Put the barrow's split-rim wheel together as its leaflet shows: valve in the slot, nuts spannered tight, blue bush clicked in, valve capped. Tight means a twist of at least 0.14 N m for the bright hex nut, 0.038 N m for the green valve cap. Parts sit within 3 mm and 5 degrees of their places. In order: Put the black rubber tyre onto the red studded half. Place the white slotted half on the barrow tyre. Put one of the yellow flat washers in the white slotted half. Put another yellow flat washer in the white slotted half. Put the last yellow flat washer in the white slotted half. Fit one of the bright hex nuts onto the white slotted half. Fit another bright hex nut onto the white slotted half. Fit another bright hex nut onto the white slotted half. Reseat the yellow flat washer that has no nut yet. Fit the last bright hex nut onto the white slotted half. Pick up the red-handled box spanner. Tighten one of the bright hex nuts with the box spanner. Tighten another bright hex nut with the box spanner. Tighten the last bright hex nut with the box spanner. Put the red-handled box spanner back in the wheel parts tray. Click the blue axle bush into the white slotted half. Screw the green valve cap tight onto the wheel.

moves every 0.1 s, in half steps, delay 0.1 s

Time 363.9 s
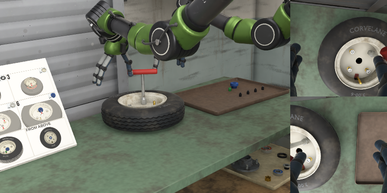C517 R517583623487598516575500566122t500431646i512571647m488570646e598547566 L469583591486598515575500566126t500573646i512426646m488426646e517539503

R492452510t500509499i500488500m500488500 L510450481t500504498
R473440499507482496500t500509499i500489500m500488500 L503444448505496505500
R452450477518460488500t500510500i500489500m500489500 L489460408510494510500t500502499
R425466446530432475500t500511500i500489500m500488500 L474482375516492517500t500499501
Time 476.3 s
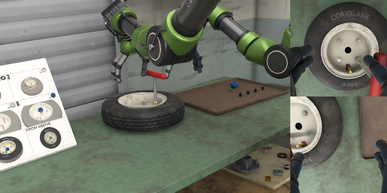C517 R529583600489598517582500557126t500427646i512573647m488572647e601563539 L483582592488598517582500557093t500555646i512445647m488446647e514541496

R497460507528442515500t500540503i500469505m500469505 L493472406511486506500m500486499
R491482498547416521500t500533501i500474503m500475503 L491502367516478509500t500509498i500494500
R488494490563404526500t500480495i500513496m500514496 L490518345520474510500t500494503
R485498487572404524500i500523495 L488524335520474510500t500490504
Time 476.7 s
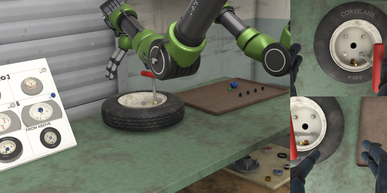C517 R529576602478594525567496574066t500462651i512546652m488546652e601563541 L481577582484596521579500562126t500586641i512426646m488427647e516551487

R483500485578406521500 L487526331522474510500t500492503
R481502488584408513500 L488526333522474510500
R481502490587410506500 L488528333524472509500
R481502490589410496500i500501499 L488526335524474507500
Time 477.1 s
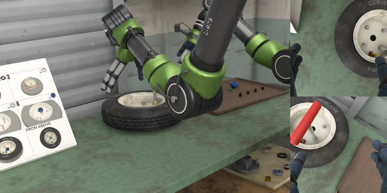C517 R525576601449576541524466591119t500431646i512568648m488567647e607567534 L479581556475592530569495572126t500576645i512426647m488426646e526566462

R480498490589412486500 L488526337524474507500
R477498488588412473500 L488524345524476507500
R478496490586414464500 L491522359522478508500
R476496491583414456500 L492518383520482506500
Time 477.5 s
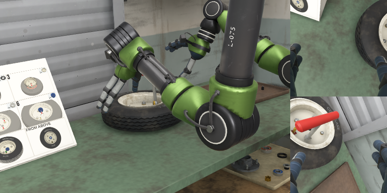C517 R522576600431557544481427565121t500430646i512568647m488568647e609569529 L476585530467586538559487580126t500576645i512426647m488426646e541573439

R476496493578414453500 L495514409515486505500
R474496493571412446500 L496510442
R474496493561408442500 L500506469504494501500
R473494496550406436500
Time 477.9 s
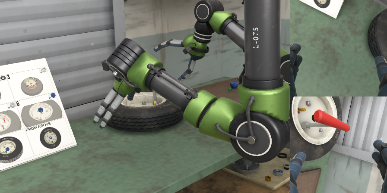C517 R517575598425557535443419510121t500430646i512569647m488568647e605568528 L475588514461581544553481583126t500576645i512426647m488426646e554573427

R473494496537402433500
R473494496525398434500
R474494495513394434500
R474494495504390442500
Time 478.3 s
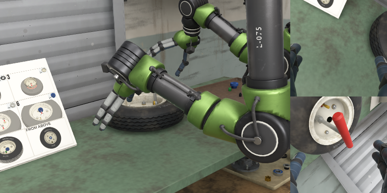C517 R513575598436576512428446457121t500430646i512569647m488569647e595563534 L475588513461581543551480584126t500576645i512426647m488426646e555573427

R473494496500386451500
R474496495504384473500
R476500495514382497500
R480504494522382518500
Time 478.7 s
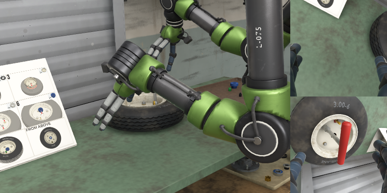C517 R508575596462591482455465418121t500430646i512569647m488569647e583554543 L475588513461581543551480584126t500576645i512426647m488426646e556573427

R480506494527384533500
R482510493529386541500
R483514495530388547500
R489524498525406542500
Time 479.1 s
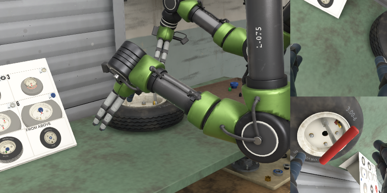C517 R505576595468590470519475405121t500430646i512569647m488569647e587555543 L475588513461581543551480583126t500576645i512426647m488426646e556573427

R494530499519432533500
R498528498511462522500
R500518498507482513500
R502506498 L502498498
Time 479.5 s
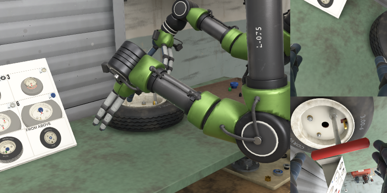C517 R503580595465587465561493421121t500430646i512569647m488569647e592558543 L475588513461581543551480584126t500576645i512426647m488426646e555573427

hold
hold
hold
R498502490502504502500t500505500i500494500m500495500
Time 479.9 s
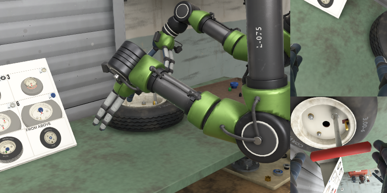C517 R503581595464587466563496423121t500430646i512569647m488569647e593559542 L475588513461581543551480583126t500576645i512426647m488426646e555573427

R494506483505506505500t500511500i500488500m500489500
R494506481m500489500
Rt500502500i500499500m500499500
Rt500511502i500491502m500494501
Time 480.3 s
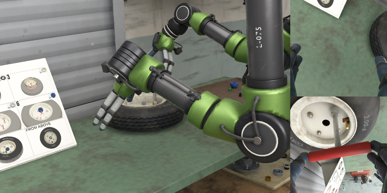C517 R502582593461587468562499421105t500438646i512561646m488558647e594560540 L475588513461581543551480584126t500576645i512426647m488426646e555573427

Rt500523503i500482503m500486502
Rt500529502i500476502m500480502
Rt500526501i500475502
Rt500527499i500468500m500487499
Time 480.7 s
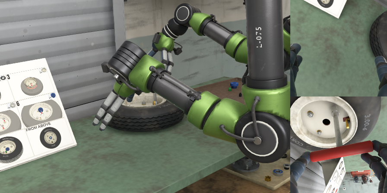C517 R502582593461587469561499421095t500443647i512563647m488546649e594561539 L475588513461581543551480584126t500576645i512426647m488426646e555573427

hold
Rt500521499i500473501m500498499
Rt500513500i500478502m500506500
Rt500507501i500482502m500512500
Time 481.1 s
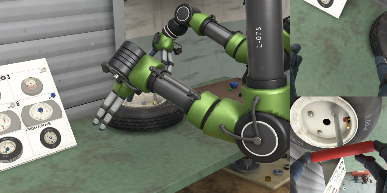C517 R502582593461587469561500421090t500444646i512565646m488537648e594561539 L475588513461581543551480584126t500576645i512426647m488426646e556573427

Rt500504501i500485502m500513500
Rt500503501i500488502m500512500
Rt500502500i500490501m500509499
R502496500t500507501i500485502m500502500
